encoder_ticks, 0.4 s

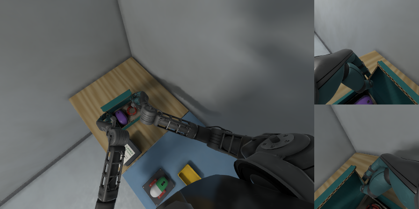R joints 5 13 -38 103 -29 -63 126, 552 -70 170, 61 49 -63, 53 -84 -13, 6, tips 18 36 124, 22 60 127, 4 53 124, -12 50 121. L joints 2 13 -37 105 -36 -70 134, 534 107 170, 69 -37 -62, -37 -92 12, 6, tips 18 -36 124, 21 -59 127, 4 -54 125, -13 -48 122. Torso joints 517. Base. Camera 208 -30 855, 31 -19 -93, -53 -85 0
2105,2193,1616,3214,1713,1331,3483,6,18,36,124,22,60,127,4,53,124,-12,50,121,2067,2198,1625,3248,1636,1254,3569,6,18,-36,124,21,-59,127,4,-54,125,-13,-48,122,517,0,0,2048

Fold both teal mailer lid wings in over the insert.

2041,2240,1582,3199,1558,1465,3577,0,14,44,122,20,42,121,4,52,123,-12,50,121,2009,2268,1563,3217,1462,1379,3691,0,13,-45,121,20,-42,122,5,-52,124,-13,-48,122,517,0,0,2048
